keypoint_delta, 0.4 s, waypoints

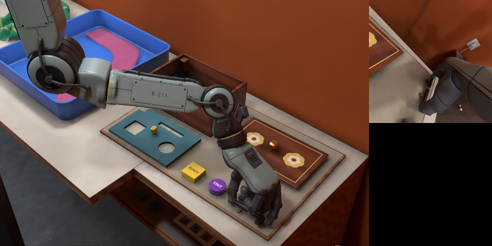R 146 859 734, -11 98 -14, 75 0 -66, 54, tips 20 6 149, 20 104 150, 8 52 85, -13 48 75. Camera 891, 0 64 77, 100 0 0

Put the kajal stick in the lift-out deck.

R500473500511499490489499509t500509500i500491500m500500493r500501495
